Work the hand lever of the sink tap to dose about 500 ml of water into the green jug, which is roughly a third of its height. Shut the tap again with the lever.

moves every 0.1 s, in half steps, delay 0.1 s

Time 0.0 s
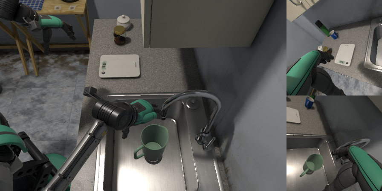C554 R495652337500600501568499573096t515488623i521606624m504606625r487607622l472604602e432622250 L422639413500600500433500426096t515512623i521394624m504394625r487393622l472396602e336617438

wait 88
R521510489508508501500t500502501i500498501m500498500r500498500l500499501 L509506493498502498500
R544520479518518502500t500507501i500493501m500492500r500492500l500495503 L522516483496502497500
R571534467531528502500t500511501i500489501m500488500r500488500l500492504 L535526472491504495500
R588542459538534501500t500512500i500487500m500488500r500488500l500492504 L544532464489504495500
R595546456543538503500t500512500i500489500m500488500r500488500l501492504 L548534462489506495500
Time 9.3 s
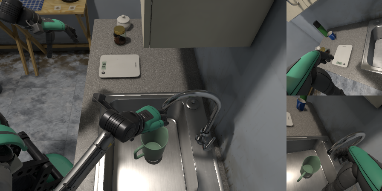C554 R505657333500599516577490563084t515497624i521596626m504597625r488597622l472598606e431626247 L427643409502600496431499427096t515512623i521394624m504394625r487393622l472396602e340619437

R592546459543538503500t500512500i500489500m500488500r500488500l501492503 L548534462489506493500
R586544465545536503500t500514500i500488500m500488500r500488500l500489502 L546536464489506491500
R579544472544536501500t500513500i500489500m500488500r500488500l500488501 L546536464489506491500
R574542479547534502500t500511500i500488500m500488500r500488500 L546534464489506493500
R569542484547532502500t500508500i500495500m500495500r500495500l500491499 L548534462489506493500
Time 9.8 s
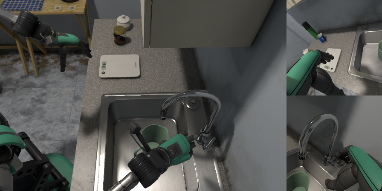C554 R526666326506588548591476533050t515515624i521579625m504580625r488580622l473583610e432632245 L438651400507599488428497431096t515512623i521394624m504394625r487393622l472396602e347623436

R565540490549530502500t500502500i500495500m500495500r500495500l500498499 L548534462489504493500
R560540497549530502500t500502500m500497500l500497500 L546536464489504493500
R555540502549528504500t500502500i500497500m500498500l500497500 L541530469491504493500
R551538502549526502500t501511498i500493499m500497499 L533526474491504495500
R540532501540522501500t500502500i500498500m500499500 L524516481494504497500
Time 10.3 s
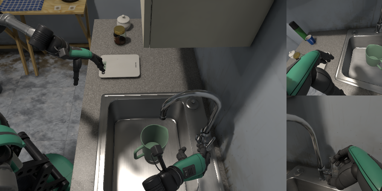C554 R544677326521558579596474494033t515523624i521570626m504571625r488571622l473574609e439645247 L451660390512597478425494435096t515512623i521394624m504394625r487393622l472396602e357629432

R532526500531518502500t500499500i500501500 L513510488
R526522501525516503500 L507504493498500496500
R525520503524514501500i500502500 L505504495
R525522505526514501500 L504504498
R529524505528514501500 L502502498500502500500
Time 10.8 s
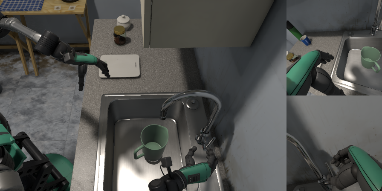C554 R552681326532536587594480474031t515524624i521570625m504570625r488571622l473573609e442657250 L454662388513596475424494436096t515512623i521394624m504394625r487393622l472396602e359630431

R529524505527514503500
R525520503522512501500
R516512500514508502500
R506506499506504501500
hold
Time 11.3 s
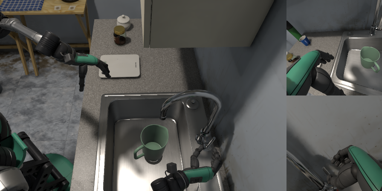C554 R559685327540520589592487462031t515524624i521570625m504570625r488571622l473573609e447658254 L454663387513596475423494436096t515512623i521394624m504394625r487393622l472396602e359630431

hold
R500498500
hold
hold
hold
hold
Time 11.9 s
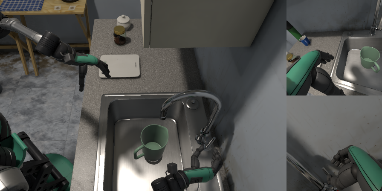C554 R559685327540520589591487461031t515524624i521570625m504570625r488571622l473573609e447658254 L454663387513596475423494436096t515512623i521394624m504394625r487393622l472396602e359630431

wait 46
R509506511
R519512524
R529520537500500498500
R533520540
R529518541
R523512538500502500500e525500543
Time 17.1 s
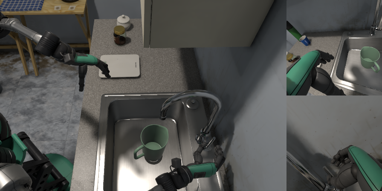C554 R564689334540520589591487462031t515524624i521570625m504570625r488571622l473573609e453655262 L454663387513596475423494436096t515512623i521394624m504394625r487393622l472396602e359630431

R515508528
R511506521
R505498511
hold
hold
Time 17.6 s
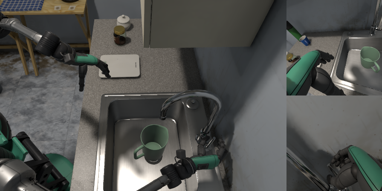C554 R567691341541520589591487461032t515524624i521570625m504570625r488571622l473573609e458655269 L454663387513596475423494436096t515512623i521394624m504394625r487393622l472396602e359630431

Rt500502500i500497500m500497500r500497500l500497500
Rt500504500i500495500m500495500r500495500l500495500
Ri500495500m500495500r500495500
Rt500503500i500495500m500495500r500495500l500495500
Rt500503500i500495500m500495500r500495500l500495500
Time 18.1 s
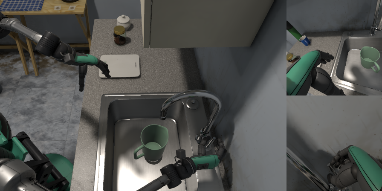C554 R567691340541520589591487461022t515528624i521564625m504564625r488565622l473567609e458655269 L454663387513596475423494436096t515512623i521394624m504394625r487393622l472396602e359630431

Rt500503500i500495500m500495500r500495500l500495500
Rt500503500i500495500m500495500r500495500l500495500
Rt500504500i500495500m500495500r500495500l500495500
Ri500495500m500495500r500494500l500495500
Rt500504500i500494500m500495500r500494500l500495500
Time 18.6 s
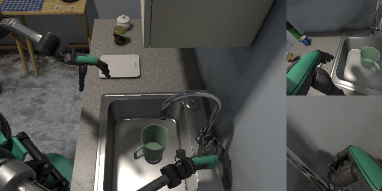C554 R567691340541520589591487461010t516532624i521557626m504556626r488557622l473559609e458655269 L454663387513596475423494436096t515512623i521394624m504394625r487393622l472396602e359630431

Rt499499500i500494500m500494500r500494500l500495500
R500500500t500503499i500498499m500499499r500495500l500494500
Rt501512496i499495497m500499498
Rt502521493i499492495m500498497
Rt502521493i499491496m500496498r501496498
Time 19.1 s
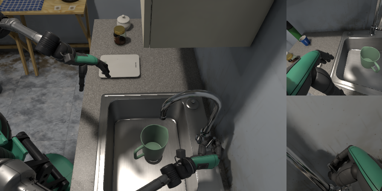C554 R567691341541520589591487461003t516535623i520552624m504553624r487551622l473552609e458655269 L454663388513596475423494436096t515512623i521394624m504394625r487393622l472396602e359630431

Rt502521492i500490496m500495498r501495498
Rt502523490i500489495m501494497r501494497
Rt502525489i499488495
Rt502526489i498487495m501493497l500498500
R500498496
Rl500499500
Ri500487494
